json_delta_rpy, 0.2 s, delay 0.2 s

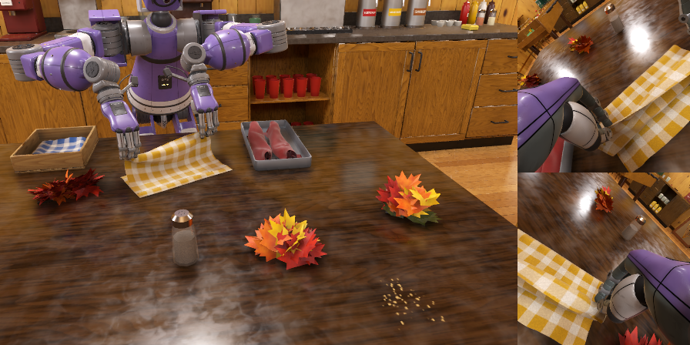R 612 -178 837, -3 -1 -100, 96 26 -3, 0, tips 15 47 121, 22 54 124, 4 56 124, -13 53 122. L 541 32 842, -4 0 -100, -100 -9 4, 0, tips 16 -45 122, 22 -58 126, 4 -55 124, -12 -52 122. Base. Camera 1648 -202 1258, -84 31 -44, 35 94 0

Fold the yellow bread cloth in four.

{"right": {"position": {"x": 6.7, "y": 1.6, "z": 11.5}, "rotation": {"roll": 0.2, "pitch": -1.1, "yaw": 0.0}}, "left": {"position": {"x": 7.9, "y": 1.9, "z": 12.6}, "rotation": {"roll": 0.1, "pitch": -1.1, "yaw": 0.0}}}
